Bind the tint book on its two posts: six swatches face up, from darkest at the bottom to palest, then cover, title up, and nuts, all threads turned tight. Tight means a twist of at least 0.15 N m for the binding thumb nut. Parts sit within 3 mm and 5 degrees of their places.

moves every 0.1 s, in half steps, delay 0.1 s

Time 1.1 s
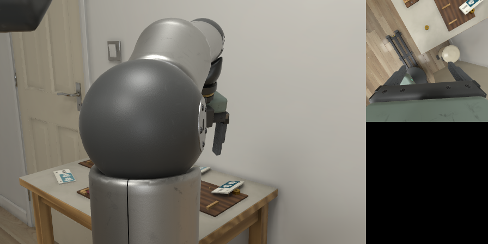C512 R503554420491597523591499542110e493512318

hold
R500496500
R500486500e500486500
R500474500e500472500
R500462500e500462500
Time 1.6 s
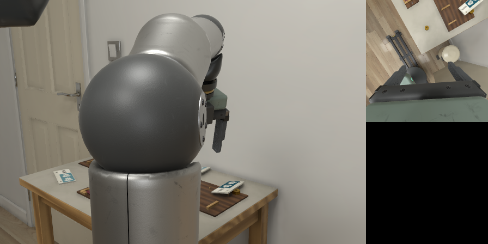C512 R503551420491597523591499542110e493509318

R500454500e501460502
R500450500e501460502
R500456500e501460502
R500460500e500460500
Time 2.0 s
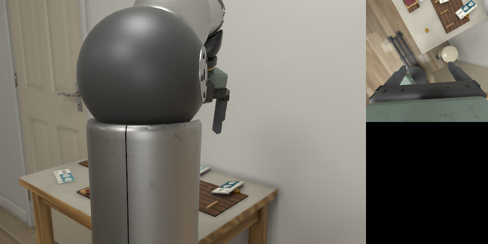C512 R503540420491597523591499542110e493500318

R500462500e500460500
R500462500e500460500
R500460500e500460500
R500460500e500460500
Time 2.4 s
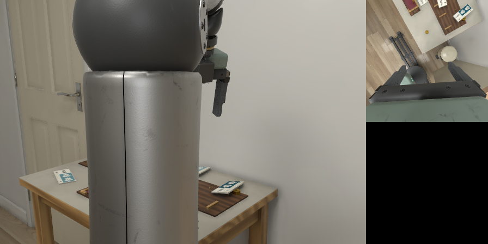C512 R503531420491597523591499542110e493491318

R500462500e500460500
R500462500e500460500
R500460500e500460500
R500460500e500460500
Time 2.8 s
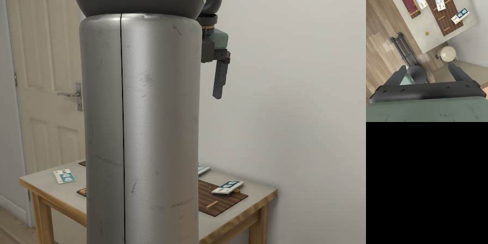C512 R503522420491597523591499542110e493482318

R500464500e499460498
R500474500e499460498
R500486500e499474498
R500494500
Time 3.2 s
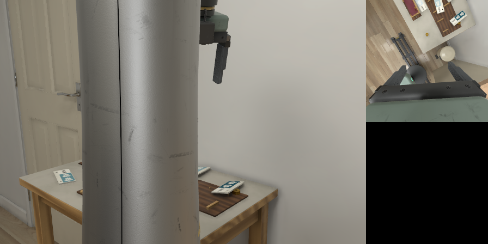C512 R503517420491597523591499542110e493475318

hold
hold
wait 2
B500502500
B500508500
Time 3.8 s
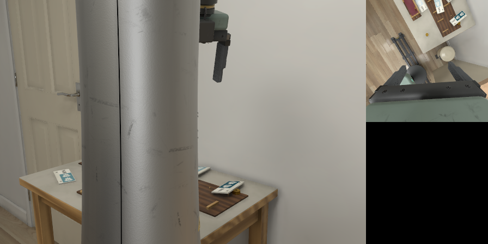C512 R503516420491597523591499542110e493475318

B500516500
B500524500
B501532500
B501540500
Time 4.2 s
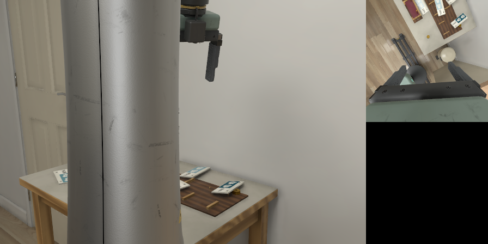C512 R497516425491597523591499542110e485475325

B500547500
B500552500
B501557500
B501562501
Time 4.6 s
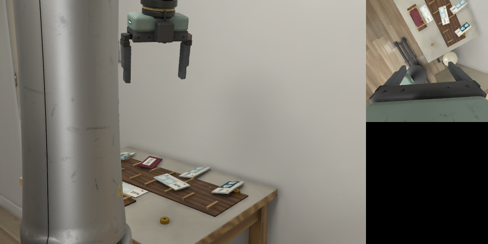C512 R481516439491597523591499542110e468475340

B501565501
B501567500
B501569500
B501569500
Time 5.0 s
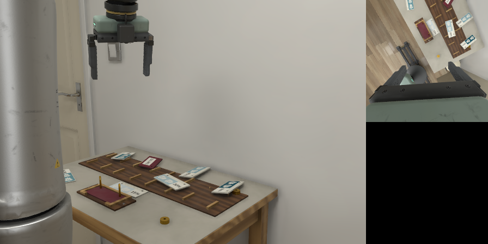C512 R459516458491597523591499542110e446475360

B500568500
B501566500
B502564500
B501561500
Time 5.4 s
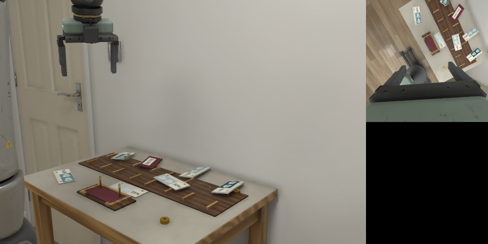C512 R436516479491597523591499542110e423475379

B500556500
B500550500
B501544501
B501537501
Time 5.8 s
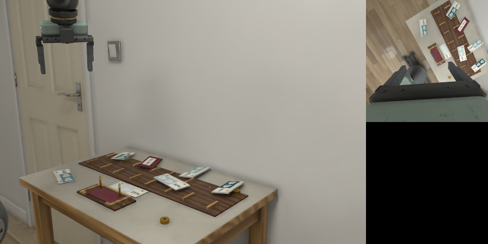C512 R418516494491597523591499542110e406475395

B500530500
B500522500
R502500499 B500514500
hold
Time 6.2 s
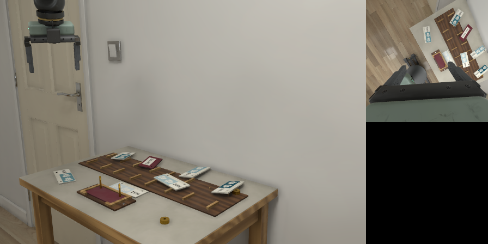C512 R408516503491597523591499542110e398475401

hold
hold
hold
hold
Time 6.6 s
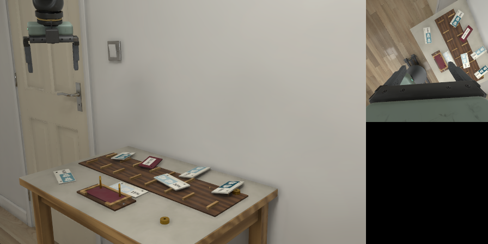C512 R408516503491597523591499542110e398475401

hold
R516508501501492497464
R535520504503484492500
R565536507504472485500
R588548510504460480500
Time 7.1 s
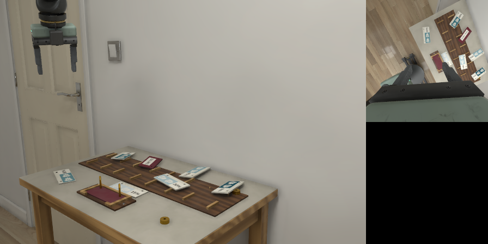C512 R414519503493597524587494550074e399475402

R600556511505452478500
R604560511504450476500
R606560510503450474500
R607562512502452475500
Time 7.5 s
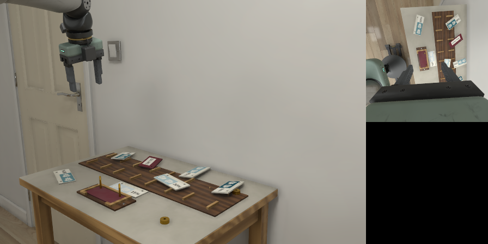C512 R436532505501597525561479577074e403475407

R604562511501452473500
R604564511501450473500
R604564511499452474500
R606564510496452473500
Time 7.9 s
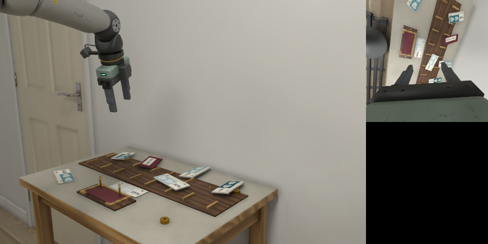C512 R459546508510596528524471593074e411478414

R604564511496452473500
R603566512496454473500
R603568512494454474500
R600568511494454474500
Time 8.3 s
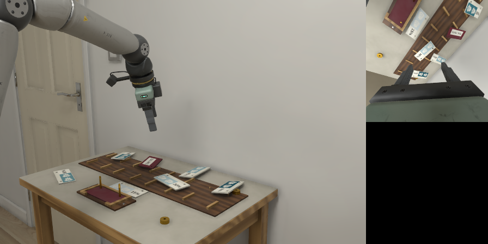C512 R483561510518594529484474595074e423482423

R600568511494454472500
R600568511491454471500
R601568513490456474500
R601570513490456474500
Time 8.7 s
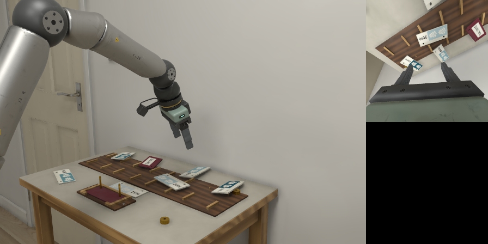C512 R505576512526591531447487584074e437491430

R601570513489456472500
R598570512489458472500
R588568510490462474500
R575562509490468478500
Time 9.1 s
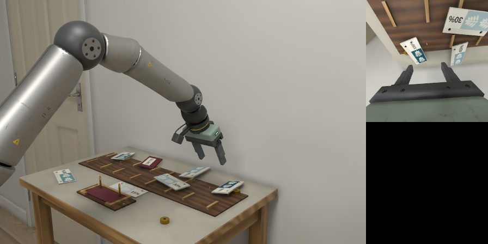C512 R527592514534588533422507562074e453504435

R548546509493480485500
R524528504497490493500
R509512500500496496500
hold
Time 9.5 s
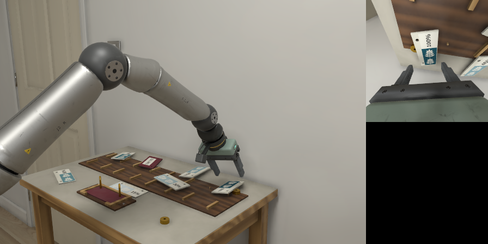C512 R537601515537586534415517551074e458510437

R500500500500500500500
hold
hold
R500508504
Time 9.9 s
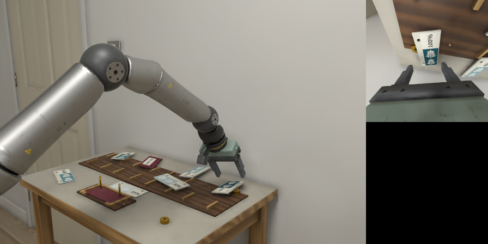C512 R537601515538586534415517551074e459510437

R501520506
R503532507
R505536506
R503528505
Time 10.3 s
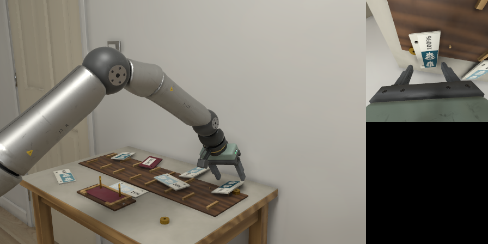C512 R537606516537586534415517550074e460513439

R501516502
R500506500
hold
hold
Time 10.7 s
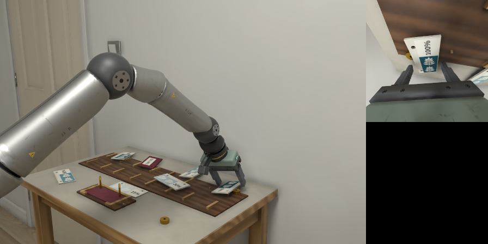C512 R538610517538586534415517551074e461515440

R500500500500498500460
R500500500500498500460
R500500500500500500460
R500500500500500500490
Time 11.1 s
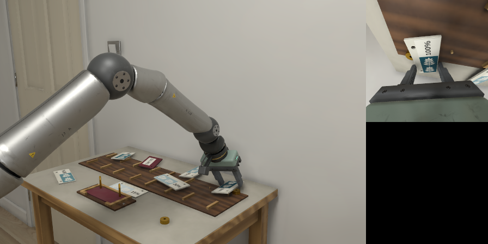C512 R538610517537586534415517550055e461515440

R500500500500500500490
R500500500500500500490
R500500500
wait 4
R497488499
R488476499500496500500
R463466495503486501500
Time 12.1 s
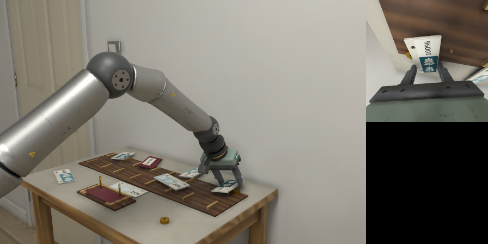C512 R536607517537586535414517549055e460513439

R434464491504474503500
R406466488504464503500
R387476489503456505500
R379482486503452507500
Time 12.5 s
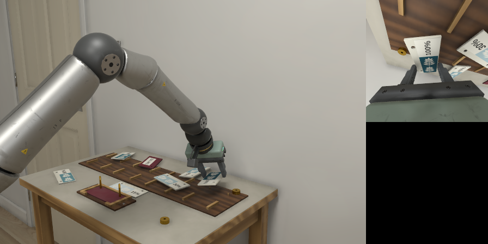C512 R517600515525586545405514526055e457502426

R378482484503452507500
R377484487503452507500e511486429
R375486488503450507500e516496435
R377490487503450507500e516500444
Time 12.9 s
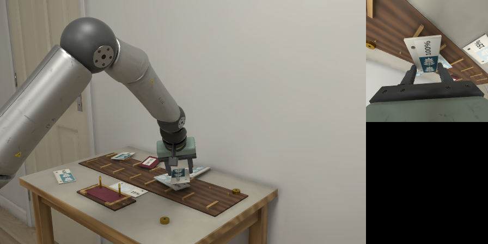C512 R490597512503585552401510490055e458498410

R374492486502452508500e516506455
R377494487502452508500e517510466
R376496485500450509500e519514475
R376498485500450509500
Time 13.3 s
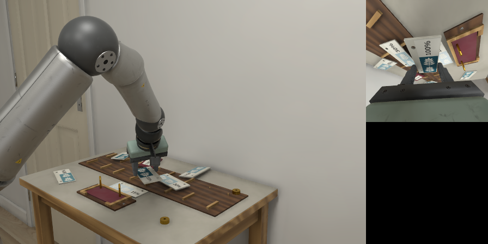C512 R463595509480584550411505455055e461499403

R377502487500452509500
R390506487499458507500
R409508489498464505500
R442510494500476504500
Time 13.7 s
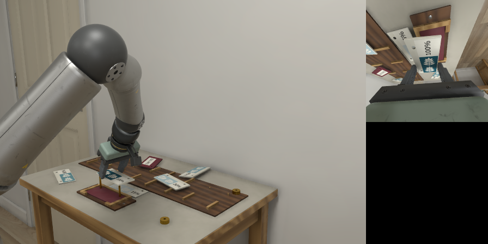C512 R439596506461583540430501429055e465503404

R471510498499488503500
R488506499
hold
hold
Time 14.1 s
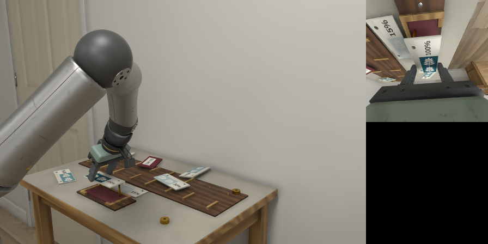C512 R435598506458583537434500425055e466504405

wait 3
R500502500
R499506498
R499510498
R500510500
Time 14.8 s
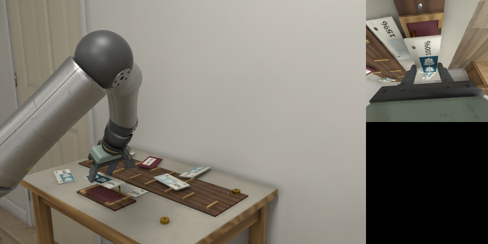C512 R435599505458583537433500425055e466504406

R502510499
R502510499
R502510499
R500510500
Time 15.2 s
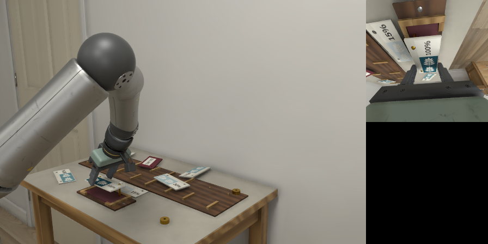C512 R435601505458583537433500425055e467505406

R498508501
R497504504
R498504501
R502506499
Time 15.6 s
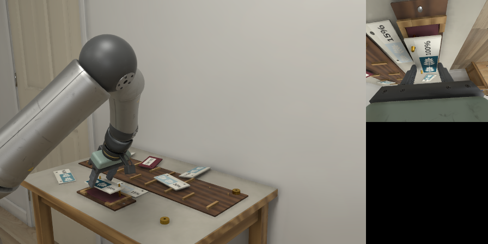C512 R435602506458583537433500425055e467506407

R502508499
R500510500
R500512500
R500512500
